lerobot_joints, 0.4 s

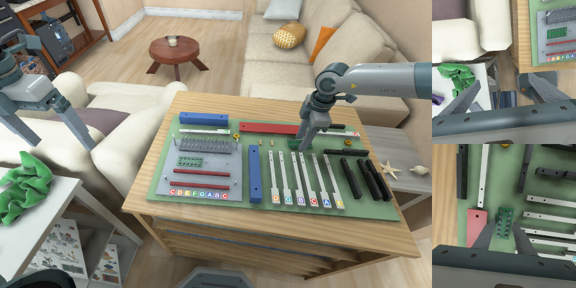R joints 98 41 -116 96 -86 69 -37, 628 -264 37, -1 0 -100, -100 -1 1, 47. L joints 114 78 -95 133 -74 100 -125, 395 400 236, 0 0 -100, 0 -100 0, 128. Torso joints 668. Base. Camera 132 8 589, 64 6 -77, 9 -100 0
{"right_j1.pos": 98.1, "right_j2.pos": 40.8, "right_j3.pos": -116.1, "right_j4.pos": 96.5, "right_j5.pos": -86.0, "right_j6.pos": 69.0, "right_j7.pos": -36.8, "right_grip.pos": 37, "left_j1.pos": 113.9, "left_j2.pos": 78.5, "left_j3.pos": -95.1, "left_j4.pos": 132.7, "left_j5.pos": -74.0, "left_j6.pos": 100.1, "left_j7.pos": -124.5, "left_grip.pos": 100, "t1.pos": 668.3, "forward.pos": 0.0, "left.pos": 0.0, "turn_left.pos": 0.0}

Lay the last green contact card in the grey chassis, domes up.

{"right_j1.pos": 97.6, "right_j2.pos": 40.8, "right_j3.pos": -116.1, "right_j4.pos": 96.3, "right_j5.pos": -86.3, "right_j6.pos": 68.6, "right_j7.pos": -36.8, "right_grip.pos": 37, "left_j1.pos": 113.9, "left_j2.pos": 78.5, "left_j3.pos": -95.2, "left_j4.pos": 132.7, "left_j5.pos": -74.0, "left_j6.pos": 100.0, "left_j7.pos": -124.5, "left_grip.pos": 100, "t1.pos": 668.6, "forward.pos": 0.0, "left.pos": 0.0, "turn_left.pos": 0.0}
